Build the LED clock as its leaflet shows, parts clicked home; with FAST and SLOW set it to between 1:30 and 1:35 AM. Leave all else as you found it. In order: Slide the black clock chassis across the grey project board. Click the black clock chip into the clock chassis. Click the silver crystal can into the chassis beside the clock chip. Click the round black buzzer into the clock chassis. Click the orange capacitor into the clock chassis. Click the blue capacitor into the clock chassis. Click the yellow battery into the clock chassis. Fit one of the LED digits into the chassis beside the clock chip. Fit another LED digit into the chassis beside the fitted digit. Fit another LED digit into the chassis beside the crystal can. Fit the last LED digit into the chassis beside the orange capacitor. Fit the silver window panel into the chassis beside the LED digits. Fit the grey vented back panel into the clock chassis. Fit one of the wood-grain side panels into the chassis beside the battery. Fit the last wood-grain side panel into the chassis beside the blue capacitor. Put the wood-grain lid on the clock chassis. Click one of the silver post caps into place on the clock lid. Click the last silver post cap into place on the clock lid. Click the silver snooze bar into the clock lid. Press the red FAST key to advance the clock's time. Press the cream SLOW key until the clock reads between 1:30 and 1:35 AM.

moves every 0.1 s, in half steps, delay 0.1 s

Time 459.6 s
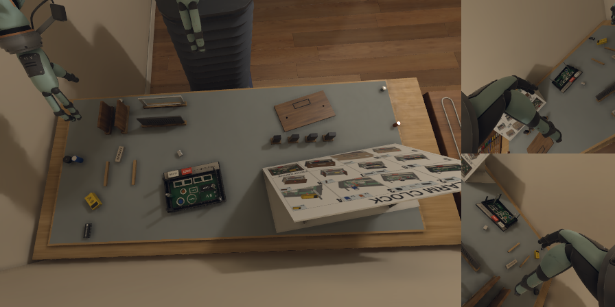C575 R404605314500600501519501402081t513490603i518589604m503590605e362519387 L477581336500600500488500599081t513510603i518411604m503410605e549528364

R507528496497498499500
R503522501
R502512503500498500500
hold
hold
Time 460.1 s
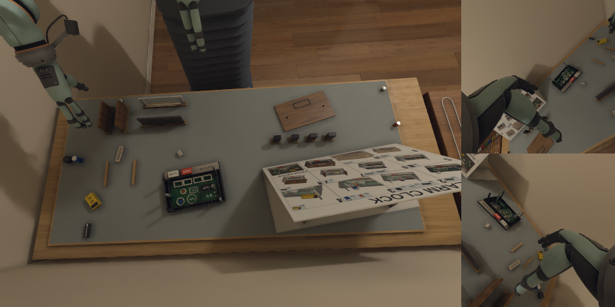C575 R405612313500600500521500402081t513490603i518589604m503590605e364523382 L477581337500600500488500599081t513510603i518411604m503410605e549528364

hold
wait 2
R502494503
R502492503
hold
hold
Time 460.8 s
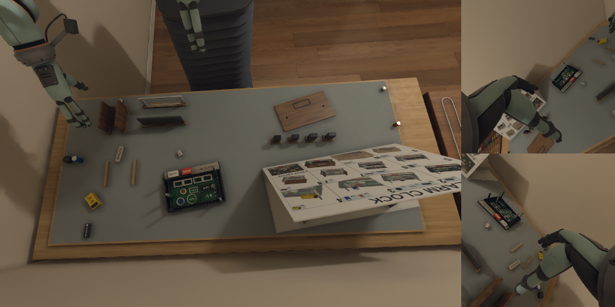C575 R405611313500600500520500402081t513490603i518589604m503590605e364522382 L477581336500600500488500599081t513510603i518411604m503410605e549528364

hold
B507505493
B519513483
B527518475
B528518474
B520513482
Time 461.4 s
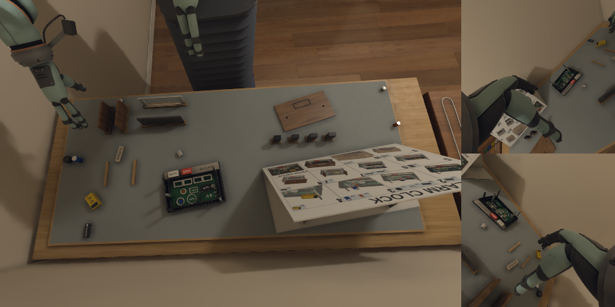C575 R404611311500600500516500401081t513490603i518589604m503590605e368522381 L477580331500600500493500600081t513510603i518411604m503410605e552528354

hold
hold
hold
hold
hold
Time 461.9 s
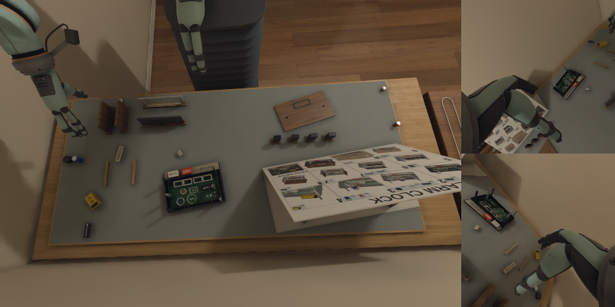C575 R404610308500600500513500401081t513490603i518589604m503590605e368522381 L478580326500600500496500600081t513510603i518411604m503410605e552527347

hold
hold
hold
hold
hold
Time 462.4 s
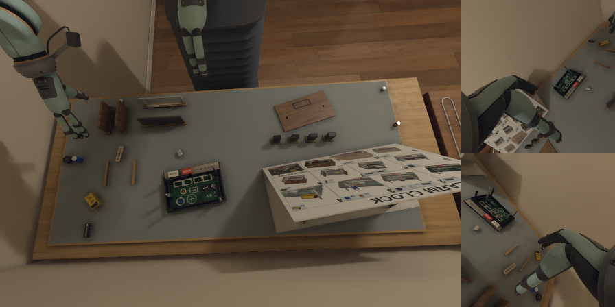C575 R405611306500600501513501401081t513490603i518589604m503590605e369522380 L479581324500600501496499600081t513510603i518411604m503410605e552528347

R500500504 L500500504
R504514500e514504489 L505514497e497490507
R505530497e518516487 L506532494e493486511
R503544498e509532488 L505542497e491500508
R503550501e503540486 L503548501e489508505
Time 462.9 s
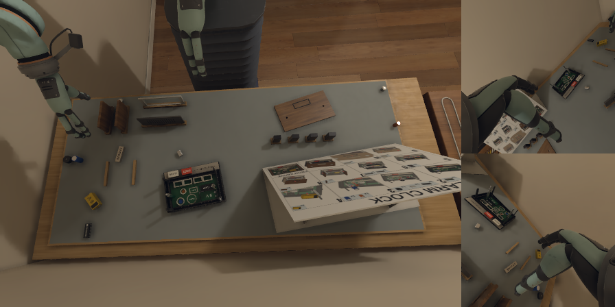C575 R405616307500600500513500401081t513490603i518589604m503590605e371526377 L479587325500600500496500600081t513510603i518411604m503410605e551527349

R500544504500500500500e500540488 L499544503500500500500e489512502
R500534504e499536494 L499534505e494516501
R502534503e499538494 L501532506e494516501
R504534502e497540495 L505534504e492516502
R504526502e496536500 L504528502e492512507
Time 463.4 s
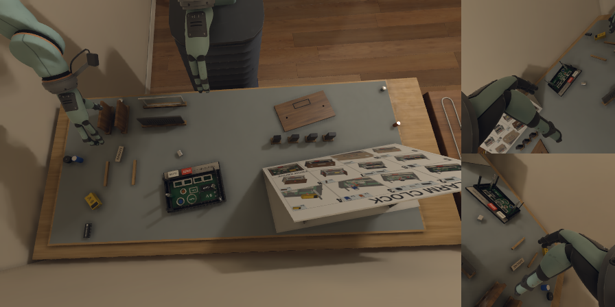C575 R404628307500600500513500401081t513490603i518589604m503590605e370535376 L478598325500600501496499600081t513510603i518411604m503410605e549530349

R502512503e498524504 L502512503e493502511
Re502508503 L501498506e495492510
R500492504 Le496494505
hold
hold
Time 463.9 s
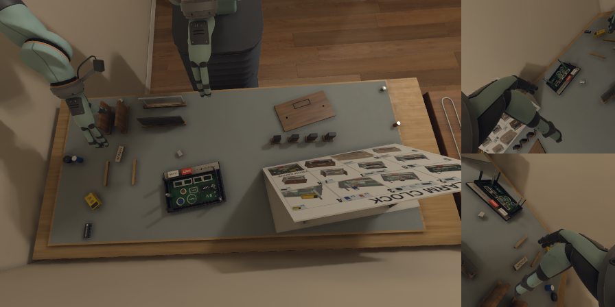C575 R404632307500600500513500401081t513490603i518589604m503590605e369540377 L479601325500600500496500600081t513510603i518411604m503410605e547530352

hold
Lt500501500i500499500
Lt500505498i500494497m500497498
Lt498512493i500486492m500490494
Lt499516490i500481488m500486492
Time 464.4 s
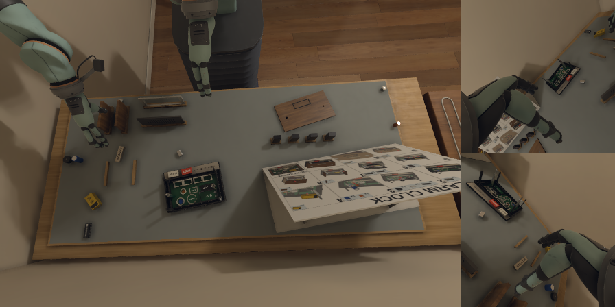C575 R404632307500600501513500401081t513490603i518589604m503590605e369540377 L479602325500600501496499600081t513512603i518410604m503410605e547530352

Lt500515489i500484489m500486491
Lt501510492i500489491m500490493
Lt500505495i500494494m500492493
Li500494494
Lt500501499i500496495
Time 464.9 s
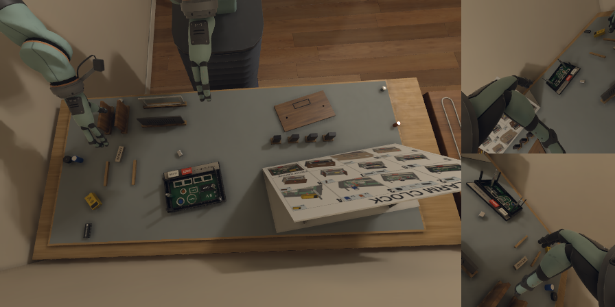C575 R404632307500600500513500401081t513490603i518589604m503590605e369540377 L479602325500600500496500600081t512530590i517393594m503392593e547530352

L501496502t501499501i500507503m500503502
L501486502t501496504i500508504m500505504
L501474497i501506502
L499470482t500496504m500504504
L495476465500498500500t500497502m500504504
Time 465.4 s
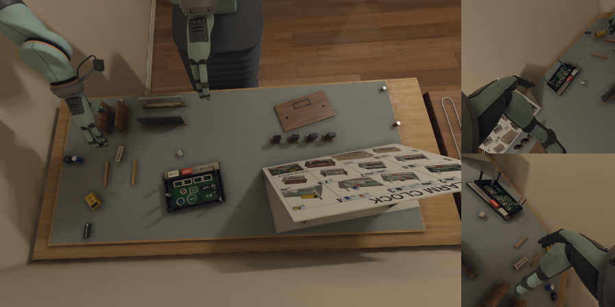C575 R404632307500600500513500401081t513490603i518589604m503590605e369540377 L478599325500600500496500600081t513528592i517400599m503394594e548529353

L490484441500496500500t500497502m500504503
L485490418501496502500t500498501m500501500
L483494407501496502500t500496502i499504502m500502500
L485496406500496500500t499500500i500499500m500501501
L487500417498496501500t500496502i500501501m500502501
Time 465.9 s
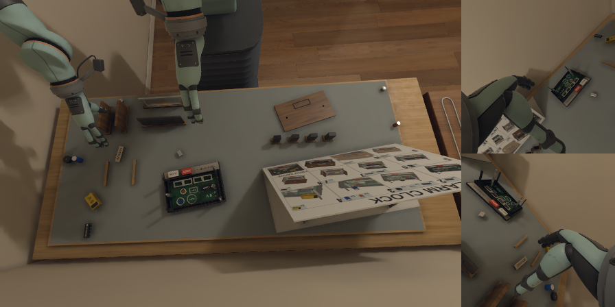C575 R404632307500600500513500401081t513490603i518589604m503590605e369540377 L475595306500600502493498600081t513523596i518400597m503398597e544534348

L488502430t500490505i500505502m500504502
L491506442498498501500t501500500i500499499m500499500
L491512451498498501500m500498500
L492520456498498501500t500505497i500496498m500498499
L493526458498498501500
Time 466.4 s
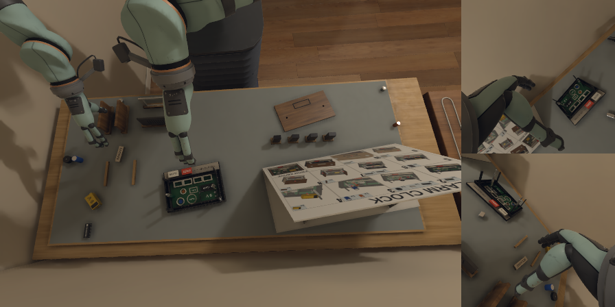C575 R404632307500600500513500401081t513490603i518589604m503590605e369540377 L471598285500600503490497599081t513521597i518400597m503399598e535546341

L493532462498498501500
L494538464498498501500
L495544468498498501500
L496546474498498501500
L497554476498498501500
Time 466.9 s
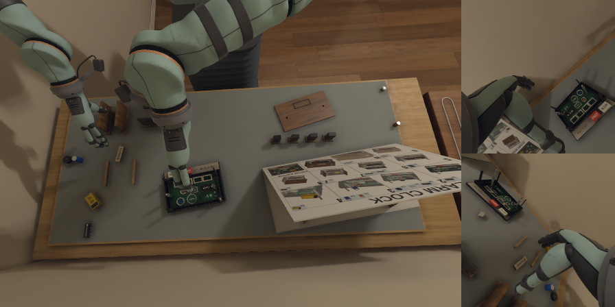C575 R404632307500600500513500401081t513490603i518589604m503590605e369540377 L469607275500600504488496599081t513522596i518399597m503398598e529554338

L496562479500496500500
L497568480
L497572483498498501500
L498576489499496503500
L500576493
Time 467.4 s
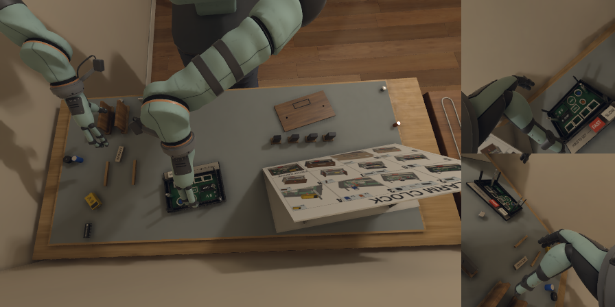C575 R404632307500600500513500401081t513490603i518589604m503590605e369540377 L468626269500600504485496599081t513522596i518399597m503398598e523567336

L501578495500496500500
L501580497500496500500
L502572499
L503558501498498501500e476540507
L501540502
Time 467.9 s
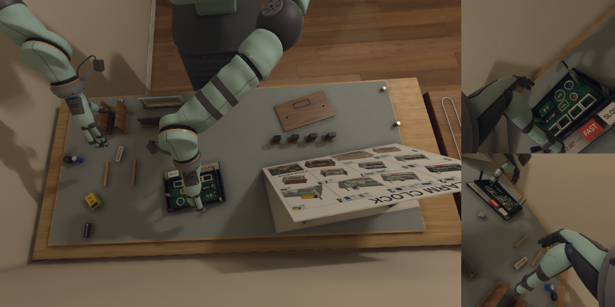C575 R404632307500600500513500401081t513490603i518589604m503590605e369540377 L467648266499600506482494598081t513522596i518399597m503398598e518583336

L500522504
L503510505
hold
hold
hold
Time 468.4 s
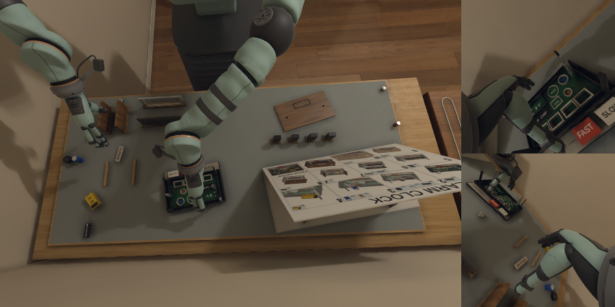C575 R404632307500600500513500401081t513490603i518589604m503590605e369540377 L467655266499600505481495598081t513522596i518399597m503398598e515587337

hold
hold
hold
L505494504
L506492506
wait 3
L502510503
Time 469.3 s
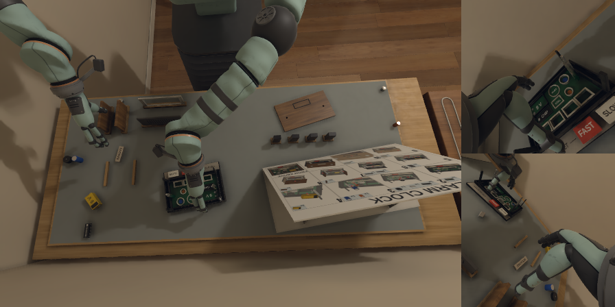C575 R404632307500600500513500401081t513490603i518589604m503590605e369540377 L467654267499600505481495598081t513522596i518399597m503398598e516586337

L502522503503498501500
L502522503
L500516504500500500500
L502508503
hold
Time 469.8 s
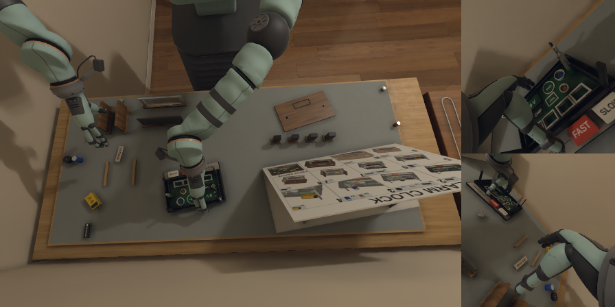C575 R404632307500600500513500401081t513490603i518589604m503590605e369540377 L467660267499600506480494598081t513522596i518399597m503398598e514590338

hold
Lt500498502i500501501m500502502
Lt500495503i500504503m500505503
Lm500505503
Lt500497502i500505503m500505503
Li500505503m500504503
